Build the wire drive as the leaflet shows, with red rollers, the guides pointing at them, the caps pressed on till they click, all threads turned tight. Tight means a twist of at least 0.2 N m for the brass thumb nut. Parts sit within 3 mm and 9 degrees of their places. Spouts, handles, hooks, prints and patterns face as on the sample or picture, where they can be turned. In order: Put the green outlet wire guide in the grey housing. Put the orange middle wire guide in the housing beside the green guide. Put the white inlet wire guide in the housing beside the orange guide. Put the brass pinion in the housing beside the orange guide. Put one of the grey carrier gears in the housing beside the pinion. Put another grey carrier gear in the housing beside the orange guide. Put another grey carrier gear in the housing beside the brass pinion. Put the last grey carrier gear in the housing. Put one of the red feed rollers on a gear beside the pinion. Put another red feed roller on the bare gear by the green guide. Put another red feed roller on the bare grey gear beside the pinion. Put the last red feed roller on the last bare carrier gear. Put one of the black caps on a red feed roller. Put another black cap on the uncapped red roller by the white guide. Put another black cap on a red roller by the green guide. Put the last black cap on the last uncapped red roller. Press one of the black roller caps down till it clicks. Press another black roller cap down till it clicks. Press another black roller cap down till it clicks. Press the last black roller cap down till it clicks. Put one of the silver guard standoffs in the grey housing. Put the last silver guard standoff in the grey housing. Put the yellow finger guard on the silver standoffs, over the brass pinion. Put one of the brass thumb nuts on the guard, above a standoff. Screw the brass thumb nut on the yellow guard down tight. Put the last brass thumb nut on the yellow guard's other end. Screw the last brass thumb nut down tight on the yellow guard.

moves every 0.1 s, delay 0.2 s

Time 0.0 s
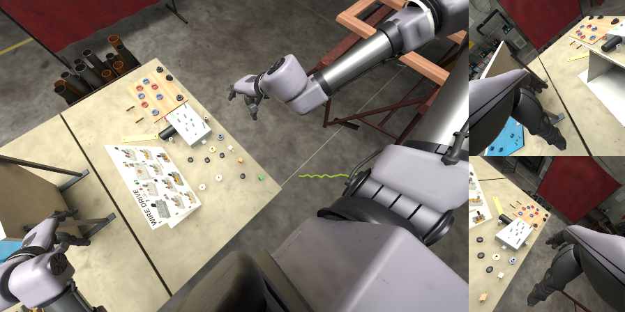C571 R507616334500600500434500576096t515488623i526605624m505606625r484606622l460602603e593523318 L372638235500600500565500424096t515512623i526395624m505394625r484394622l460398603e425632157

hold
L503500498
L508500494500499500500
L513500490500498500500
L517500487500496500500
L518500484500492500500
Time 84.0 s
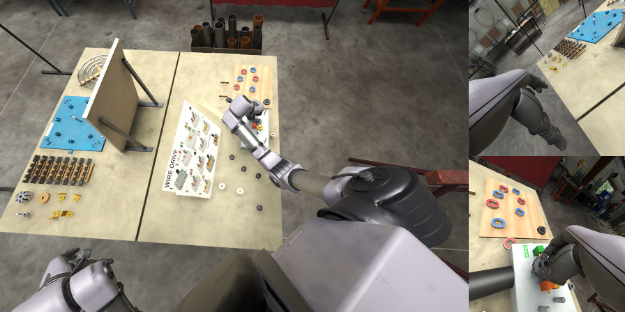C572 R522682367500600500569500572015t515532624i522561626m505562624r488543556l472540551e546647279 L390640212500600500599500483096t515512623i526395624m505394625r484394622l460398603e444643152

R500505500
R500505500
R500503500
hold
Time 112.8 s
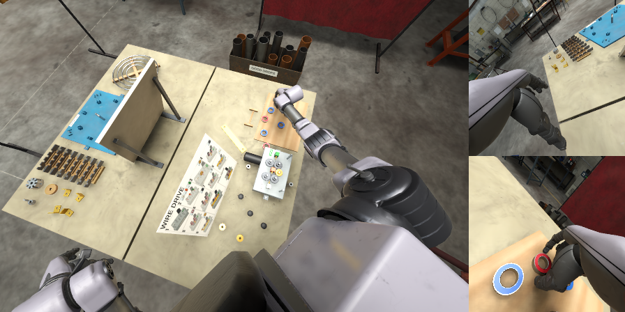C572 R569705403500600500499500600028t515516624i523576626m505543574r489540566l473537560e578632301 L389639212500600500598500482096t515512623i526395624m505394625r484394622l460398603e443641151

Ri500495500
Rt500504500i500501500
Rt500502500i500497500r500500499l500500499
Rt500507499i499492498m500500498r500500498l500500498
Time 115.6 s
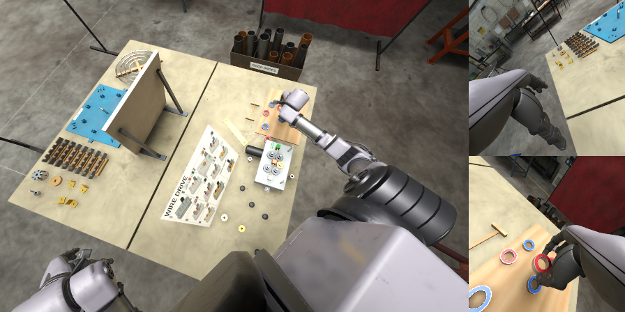C572 R565682380500600500519500598022t514521624i523571625m505545563r488543556l472540551e603629285 L386636213500600500598500482096t515512623i526395624m505394625r484394622l460398603e440639153

hold
hold
hold
R499499492500502500500
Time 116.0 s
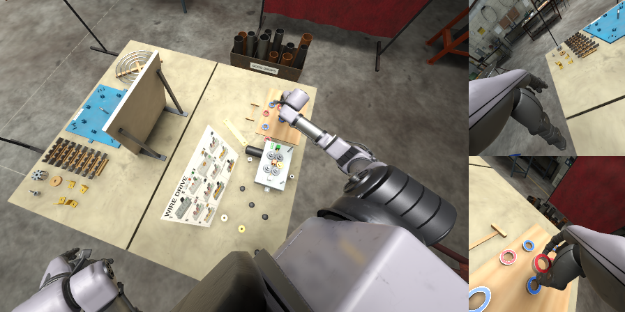C572 R565682381500600500519500598022t514521624i523571625m505545563r488543556l472540551e603629286 L386637215500600500598500482096t515512623i526395624m505394625r484394622l460398603e440639153

R498498481500504500500
R498497467500505500500
R497496458500506500500
R496495452500506500500
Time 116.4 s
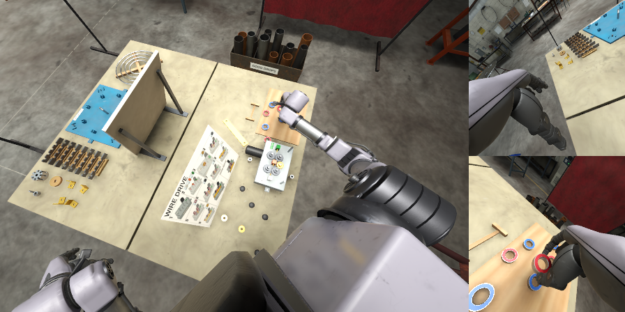C572 R564681376500600500522500597022t514521624i523571625m505545563r488543556l472540551e606629282 L386637215500600500598500482096t515512623i526395624m505394625r484394622l460398603e440639153

R495496448499506500500
R496496446499506500500
R496497447499506500500
R495498446499506500500
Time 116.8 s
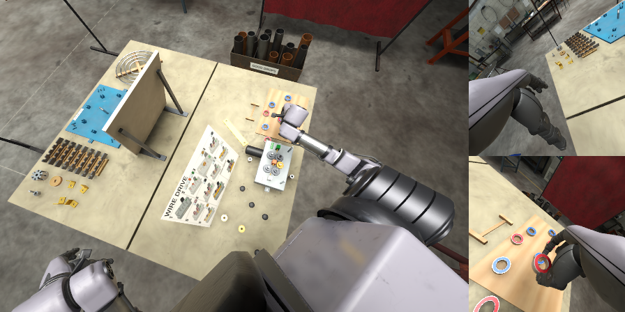C572 R562679356500600500531500595022t514521624i523571625m505545563r488543556l472540551e611630269 L386637215500600500598500482096t515512623i526395624m505394625r484394622l460398603e440639153

R495500445499506500500
R495501446500506500500
R495503447500506500500
R495506450499506500500
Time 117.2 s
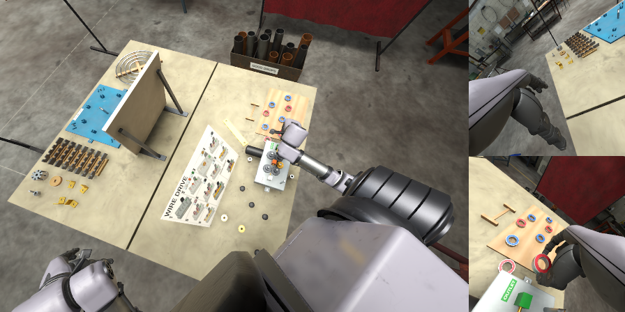C572 R560678334500600500539500592022t514521624i523571625m505545563r488543556l472540551e606636247 L386637215500600500598500482096t515512623i526395624m505394625r484394622l460398603e440639153

R496509457499506500500t504513497l500501500
R498512471500505500500
R499513483500504500500
R500508493
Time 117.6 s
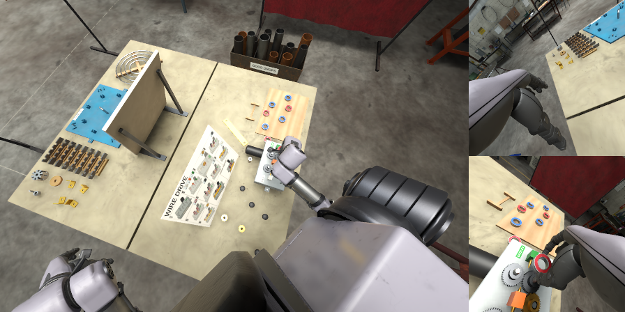C572 R558681314500600500547500588022t515521624i523571625m505545563r488543556l472540551e593638223 L386637215500600500598500482096t515512623i526395624m505394625r484394622l460398603e440639154

R500503498
hold
hold
hold
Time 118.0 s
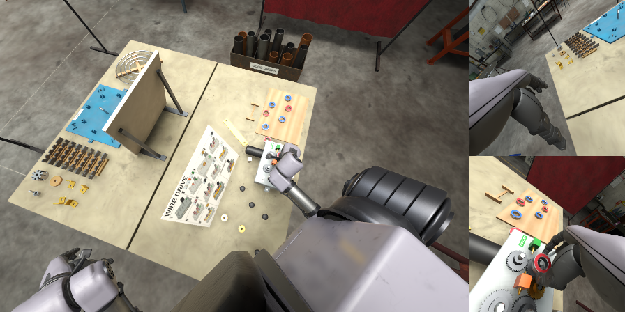C572 R558684311500600500549500587022t516521624i523571625m505545563r488543556l472540551e591638220 L386637215500600500598500482096t515512623i526395624m505394625r484394622l460398603e440639153

hold
R499500501t501513498
hold
R500500501
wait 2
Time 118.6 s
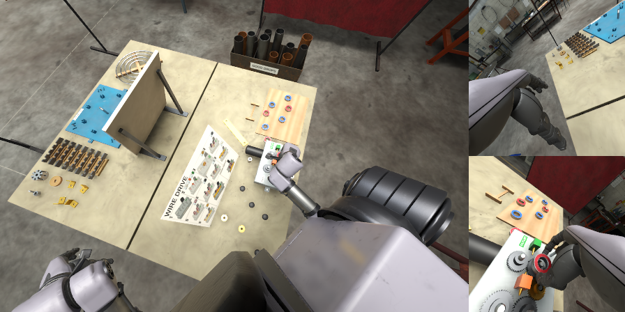C572 R558684311500600500549500587022t515521624i523571625m505545563r488543556l472540551e591638221 L386637215500600500598500482096t515512623i526395624m505394625r484394622l460398603e440639153

hold
R500502500
R501504500
R501506499
R500506500
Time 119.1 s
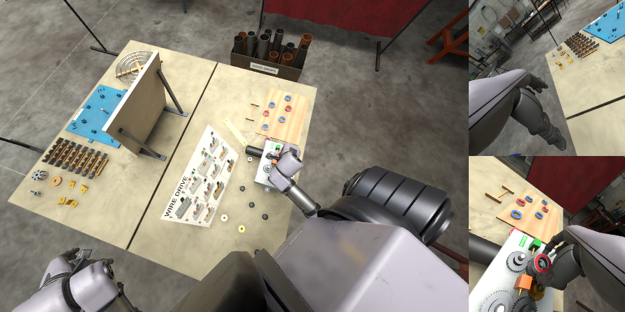C572 R558685311500600500549500587022t515521624i523571625m505545563r488543556l472540551e591638221 L386637215500600500598500482096t515512623i526395624m505394625r484394622l460398603e440639153

R500508500
R500509500
hold
R500502500
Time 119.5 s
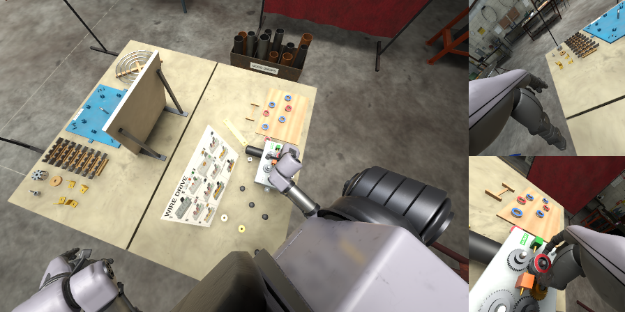C572 R558688311500600500549500587022t515521624i523571625m505545563r488543556l472540551e591638221 L386637215500600500598500482096t515512623i526395624m505394625r484394622l460398603e440639153

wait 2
Rt502510498i499490498
Rt501503500i500497500
Rt500499500i500501500
hold
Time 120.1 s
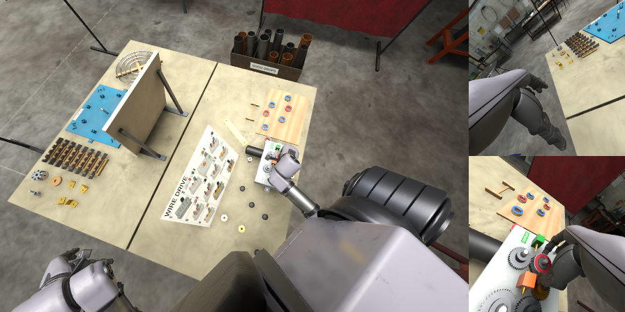C572 R558689311500600500549500587022t515521624i523571626m505545563r488543556l472540551e591638221 L386637215500600500598500482096t515512623i526395624m505394625r484394622l460398603e440639153

Rt500499500
Rt500499500i500501500
Rt500497500i500503500
Rt499496500
Rt499496500
Rt499496500
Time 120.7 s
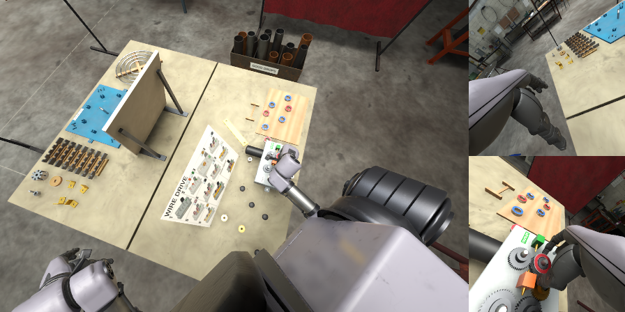C572 R558689311500600500549500587026t515518624i523575626m505545563r488543556l472540551e591638221 L386637215500600500598500482096t515512623i526395624m505394625r484394622l460398603e440639153

R500499499
R500490499
R499481502
R493479516m500500502r500499502l500499501
R486481533t500501500m500499506r500499505l500499504
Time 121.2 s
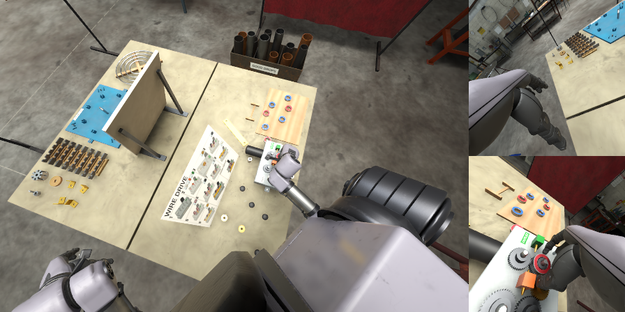C572 R558686311500600500549500587030t515515624i523576626m505545563r488543556l472540551e591638221 L386637215500600500598500482096t515512623i526395624m505394625r484394622l460398603e440639153

R487488547t501502500m500498507r500499505l500499504
R492496553m500499507r500499505l500499505
R502502556m500500505r500499505l500499504
R508504555t500501500m500501504r500499504l500499503
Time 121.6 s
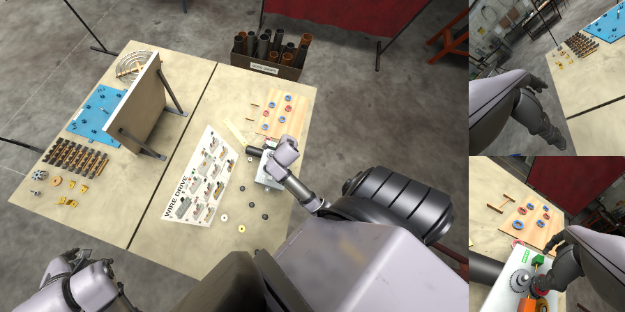C572 R554680326500600500549500587029t515516624i523576626m505543569r488542560l473539555e590644242 L386637215500600500598500482096t515512623i526395624m505394625r484394622l460398603e440639153

R514505554r500499503l500499502
R518507552m500500501
R522508550
R525508550
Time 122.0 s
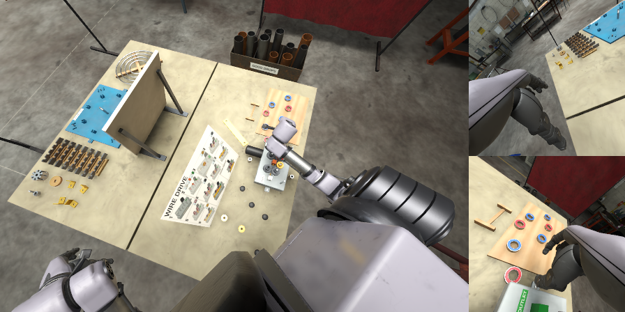C572 R558682349500600500549500587028t515516624i523576626m505544574r489541565l473538559e598639265 L386637215500600500598500482096t515512623i526395624m505394625r484394622l460398603e440639153

R527508549
R528509547
R529511547
R529512545
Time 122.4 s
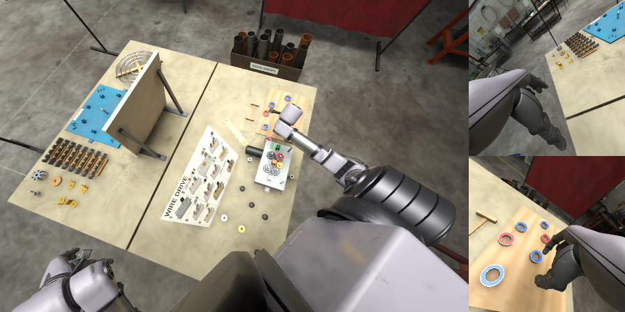C572 R569685369500600500549500587028t515517624i523576626m505543574r489540566l473538559e602632280 L386637215500600500598500482096t515512623i526395624m505394625r484394622l460398603e440639153

R529514542
R526515536
R519516526
R512515516
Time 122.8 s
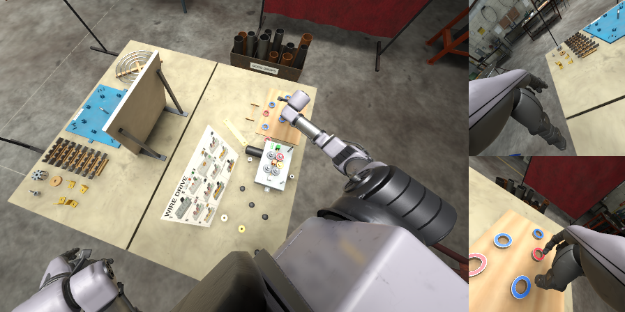C572 R581690388500600499549501587028t515517624i523576626m505543574r489540566l473538559e598629291 L387637215500600500598500482096t515512623i526395624m505394625r484394622l460398603e440639153

R505510506
hold
hold
R499501499
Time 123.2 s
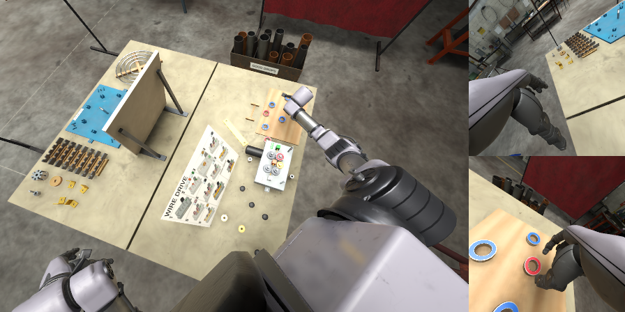C572 R586695394500600500549500587028t515517624i523576626m505543574r489540566l473538559e594630293 L386637215500600500598500482096t515512623i526395624m505394625r484394622l460398603e440639153

hold
hold
R497509502t500497500i500504500
R494518503
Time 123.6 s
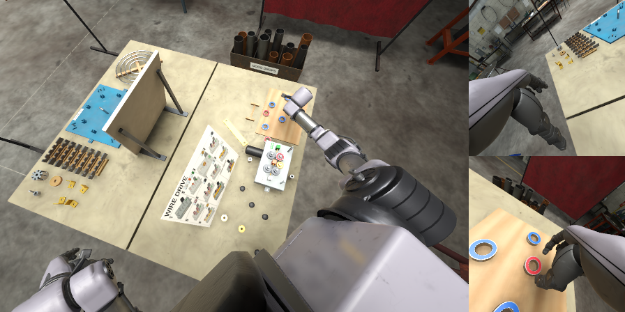C572 R586695394500600500549500587028t515517624i523576626m505543574r489540566l473538559e594630293 L386637215500600500598500482096t515512623i526395624m505394625r484394622l460398603e440639153

R493519502t500497500
R497513501
R500509501
R500506500
